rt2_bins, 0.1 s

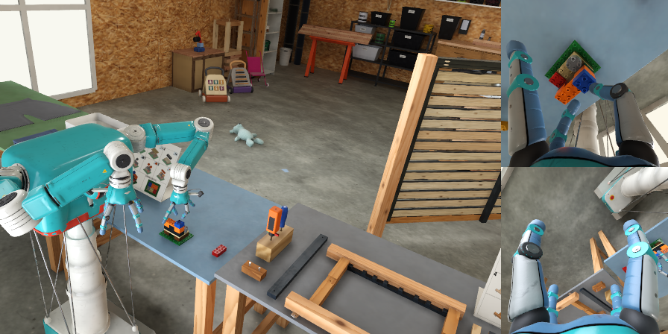R 458 -155 423, 0 0 -100, 0 100 0, 126, tips 0 -73 123, 72 0 123, 0 72 123, -72 0 123. L 300 287 139, 0 0 -100, 100 -4 0, 24, tips 0 19 123, 90 0 114, 0 -18 123, -95 0 109. Base. Camera 1237 -803 1129, -43 78 -45, 84 53 10

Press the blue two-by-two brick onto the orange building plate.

0 128 128 128 128 128 128 0 128 128 128 128 128 128 128 128 128 128 128 128 128 128 141 128 128 128 157 128 134 128 129 128 127 128 122 128 128 128 128 128 128 128
